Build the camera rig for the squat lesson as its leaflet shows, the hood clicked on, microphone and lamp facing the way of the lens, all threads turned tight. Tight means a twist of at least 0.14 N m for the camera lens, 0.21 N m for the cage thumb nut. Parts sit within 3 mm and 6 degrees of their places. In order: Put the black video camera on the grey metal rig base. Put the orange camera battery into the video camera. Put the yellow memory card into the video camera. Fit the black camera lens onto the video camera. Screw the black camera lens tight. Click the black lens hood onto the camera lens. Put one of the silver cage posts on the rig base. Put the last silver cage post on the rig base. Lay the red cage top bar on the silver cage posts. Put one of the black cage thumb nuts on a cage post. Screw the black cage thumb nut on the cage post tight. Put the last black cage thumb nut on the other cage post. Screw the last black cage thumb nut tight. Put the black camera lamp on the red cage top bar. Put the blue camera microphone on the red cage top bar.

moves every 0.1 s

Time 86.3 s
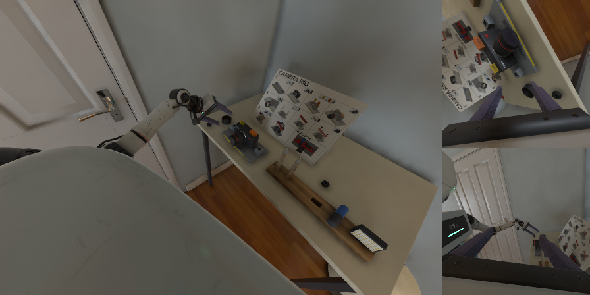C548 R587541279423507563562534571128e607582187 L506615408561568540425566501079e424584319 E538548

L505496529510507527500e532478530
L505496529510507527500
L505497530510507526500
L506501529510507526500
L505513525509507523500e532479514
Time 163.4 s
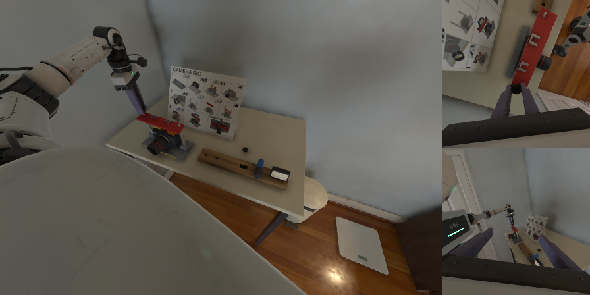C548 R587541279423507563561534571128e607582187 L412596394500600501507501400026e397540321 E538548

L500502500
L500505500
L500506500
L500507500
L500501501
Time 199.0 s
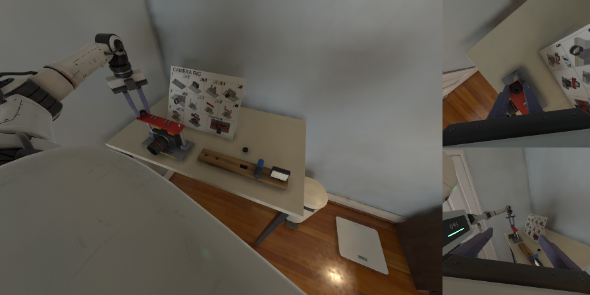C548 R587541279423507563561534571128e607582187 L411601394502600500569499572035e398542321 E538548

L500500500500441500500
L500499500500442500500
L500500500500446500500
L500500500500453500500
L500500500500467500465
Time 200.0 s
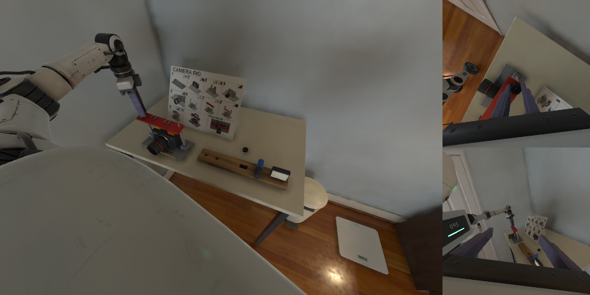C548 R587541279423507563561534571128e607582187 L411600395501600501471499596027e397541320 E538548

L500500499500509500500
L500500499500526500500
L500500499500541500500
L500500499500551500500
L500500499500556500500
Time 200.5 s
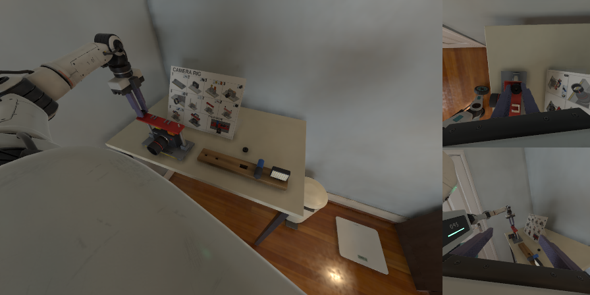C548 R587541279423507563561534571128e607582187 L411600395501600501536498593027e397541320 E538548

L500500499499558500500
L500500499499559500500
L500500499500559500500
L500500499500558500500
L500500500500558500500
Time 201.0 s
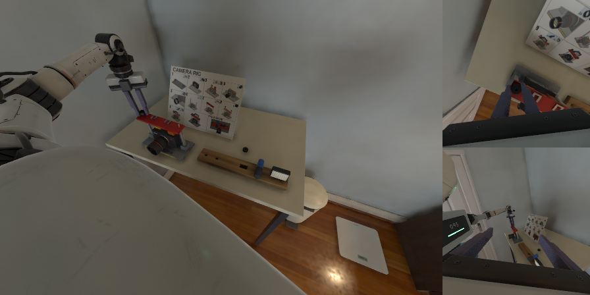C548 R587541279423507563561534571128e607582187 L411600394501600500600499509027e398542321 E538548

L500500500499558500500
L500500500499559500500
L500500499500559500500
L500500499500558499500
L500500499499558499500
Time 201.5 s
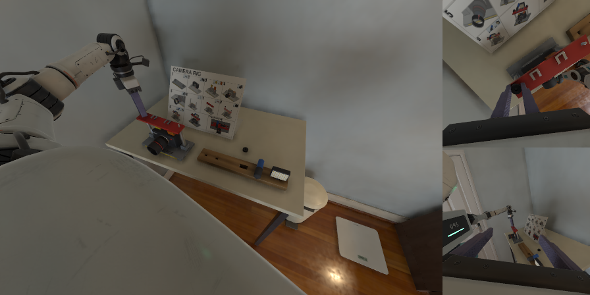C548 R587541279423507563561534571128e607582187 L411600395500600499553500415027e398542321 E538548

L500500499499558500500
L500500499499559500500
L500500499499559500500
L500500499499558500500
L500500499499558500500
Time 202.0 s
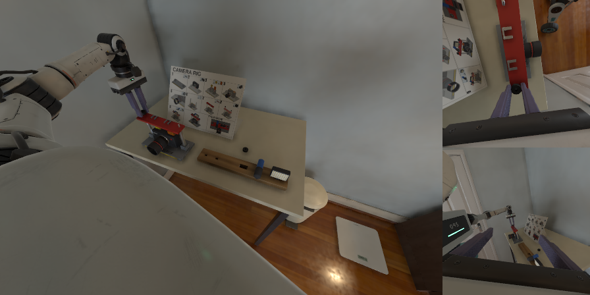C548 R587541279423507563561534571128e607582187 L411601395499600501448500415027e398541321 E538548

L500500498499558501500
L500500499499558501500
L499500499499555501500
L499500499499548501500
L499500499500533501500
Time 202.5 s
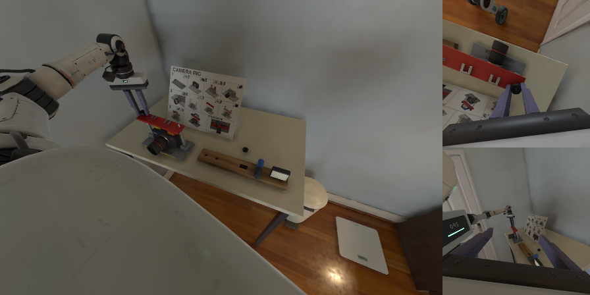C548 R587541279423507563561534571128e607582187 L411601395499600501400499496027e397540320 E538548

L499500499500515501500
hold
hold
L499500500499500501510
L499500500499500501508
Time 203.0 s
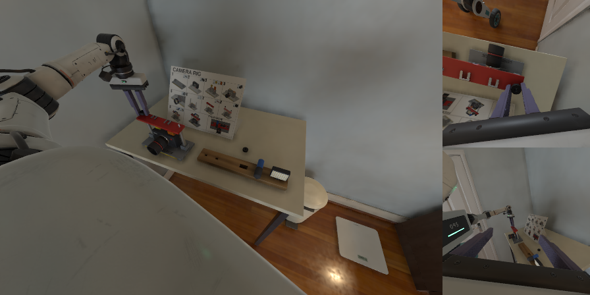C548 R587541279423507563561534571128e607582187 L411601395499600501400499504027e397540321 E538548

hold
hold
L501500500500497500500
L501500500500483500500
L500500500500466500500
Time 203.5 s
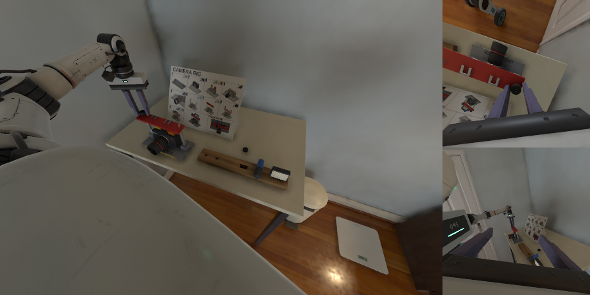C548 R587541279423507563561534571128e607582187 L411600394499600500401499486035e397541321 E538548

L500500500500453500500
L500500500500446500500
L500500500500443500500
L500500500500442500500
L500500500500441500500
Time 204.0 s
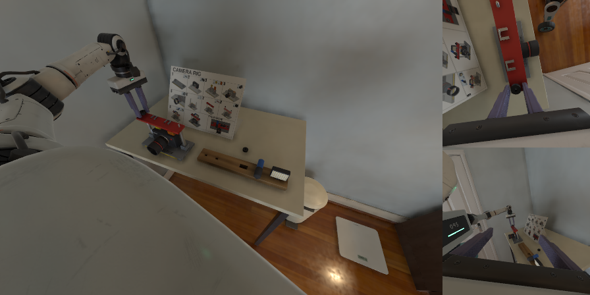C548 R587541279423507563561534571128e607582187 L411600394499600499462499407035e398542322 E538548

L500500500500441500500
L500500500500442500500
L500501499500442500500
L500501498499442500500
L501501499499442500500
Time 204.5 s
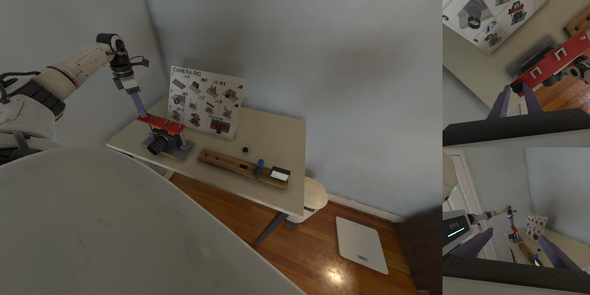C548 R587541279423507563561534571128e607582187 L411601394500600498566498425035e399542322 E538548

L502500500500442500500
L500500500500442501500
L499500500500442500500
L500500500500441500500
L500500500500441500500
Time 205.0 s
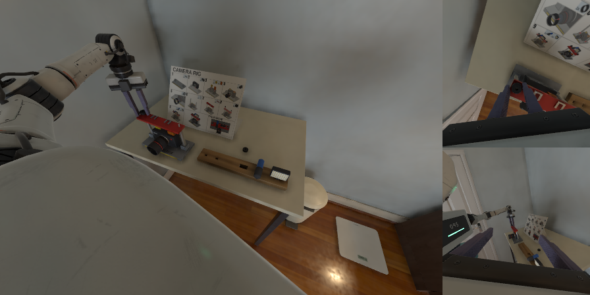C548 R587541279423507563561534571128e607582187 L411601394502600499597499526035e398542321 E538548

L500500501500442500500
L500500501500442500500
L500500500500442501500
L500500500500442501500
L500500500500443500500
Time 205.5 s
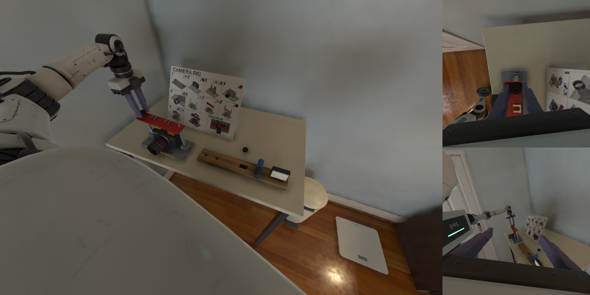C548 R587541279423507563561534571128e607582187 L411601395501600501521499598035e397541321 E538548

L500500500500449500500
L500500500500458500465
L500500499500476500500
L500500498499492500500
hold
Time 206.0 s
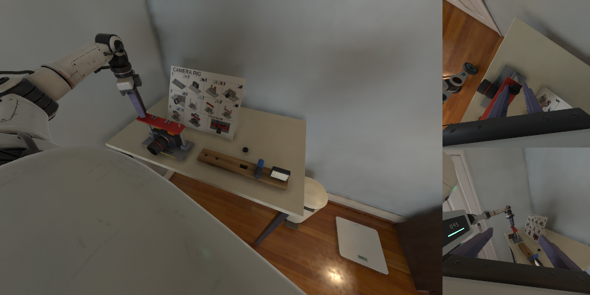C548 R587541279423507563561534571128e607582187 L411600395500600502471498596027e397541320 E538548

hold
hold
L500500499500503500500
L500500499500517500500
L500500499499534500500
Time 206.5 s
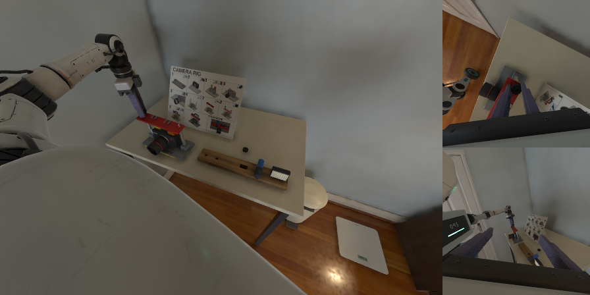C548 R587541279423507563561534571128e607582187 L411600395500600502489498599027e396541320 E538548

L500500500499547500500
L500501499499555500500
L500501499499558500500
L500501499499558500500
L500501499499558500500
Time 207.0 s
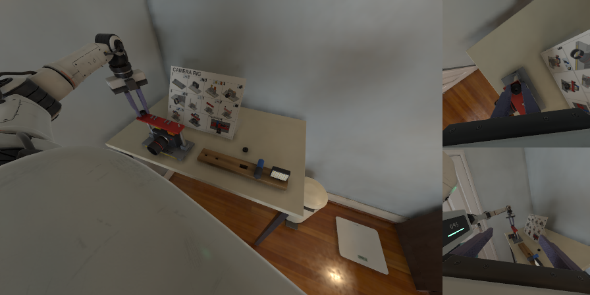C548 R587541279423507563561534571128e607582187 L411601395501600500580499560027e397542321 E538548

L500501499499558500500
L500501499500559500500
L499501499500559500500
L499501499499558500500
L500501500499558500500
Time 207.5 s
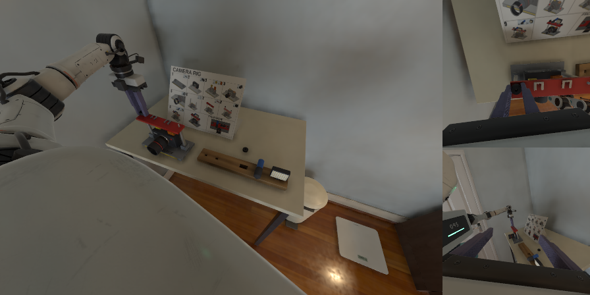C548 R587541279423507563561534571128e607582187 L411601394500600499589499455027e398542322 E538548

L500501500500558500500
L500501500500558500500
L500501500499559499500
L500501500499559499500
L501501499499558500500
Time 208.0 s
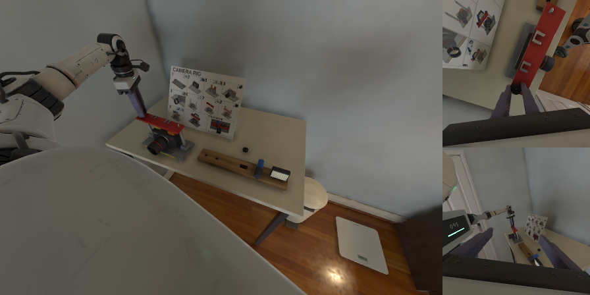C548 R587541279423507563561534571128e607582187 L411601395499600500500500400027e398542322 E538548

L501501499499558500500
L500501499499559500500
L499501499499558500500
L499501499499558500500
L500501499499557501500
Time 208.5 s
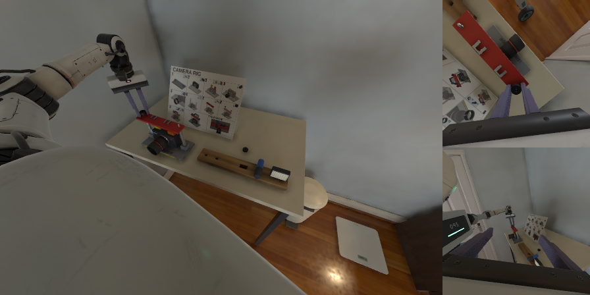C548 R587541279423507563561534571128e607582187 L411601395499600502411500455027e397541321 E538548

L500501499499551501500
L499500499499542501500
L499500499499524501500
L499500499499508501500
hold
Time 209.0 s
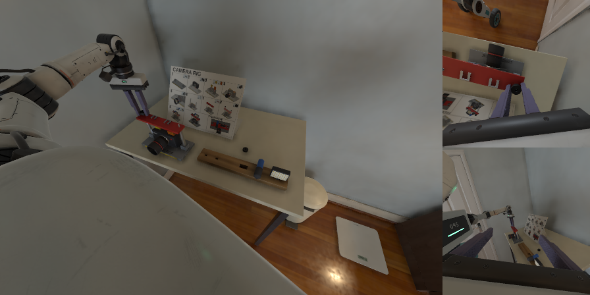C548 R587541279423507563561534571128e607582187 L411601395499600501400499504027e397540320 E538548

hold
L499500500500500501510
L499500500500500501508
hold
hold
L501501500500497500500
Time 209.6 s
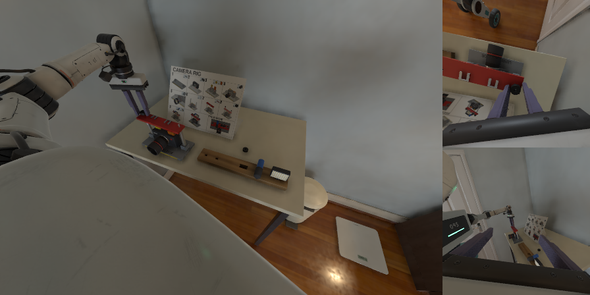C548 R587541279423507563561534571128e607582187 L411601395499600501400499503035e397540320 E538548

L501501500500483500500
L500500500500467500500
L500500500500453500500
L500500500500445500500
L500500500500442500500
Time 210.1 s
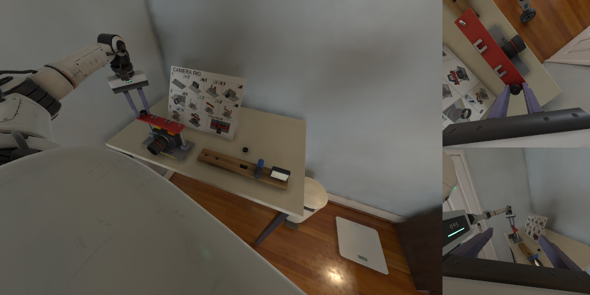C548 R587541279423507563561534571128e607582187 L411601394499600500426499432035e398541321 E538548

L500500500500442500500
L500500500500442500500
L500500500500442500500
L500500500500442500500
L500500500500441500500
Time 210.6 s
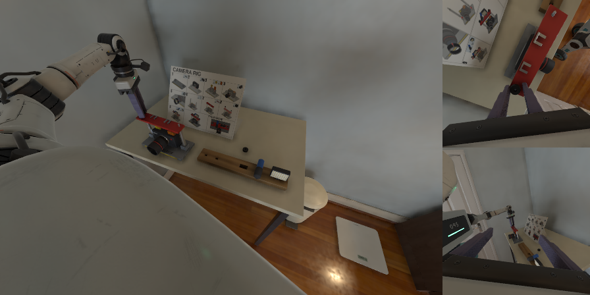C548 R587541279423507563561534571128e607582187 L411601394500600499527499404035e399542322 E538548

L500501500500441500500
L500501500500442500500
L500501500500442500500
L499501500500442500500
L499501500500442500500
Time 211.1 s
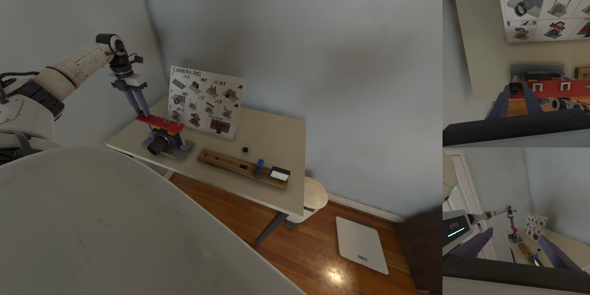C548 R587541279423507563561534571128e607582187 L411601394501600499598499481035e398542322 E538548

L499500500500441500500
L500500500499441500500
L500500500499442500500
L501500500500442500500
L500500500500442501500
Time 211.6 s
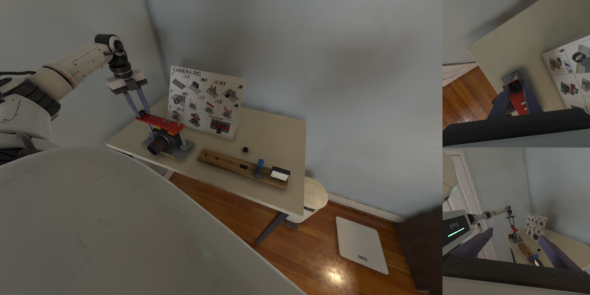C548 R587541279423507563561534571128e607582187 L411601394502600500561499580035e397542321 E538548

L500500500500442500500
L501501501500443500500
L500500500500449500500
L500500499500458500465
L500500499499476500500
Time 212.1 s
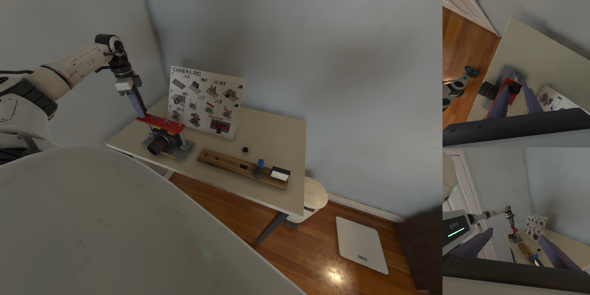C548 R587541279423507563561534571128e607582187 L411601395500600502474498596035e396541320 E538548

L500500499499492500500
hold
hold
hold
L500500499500503500500
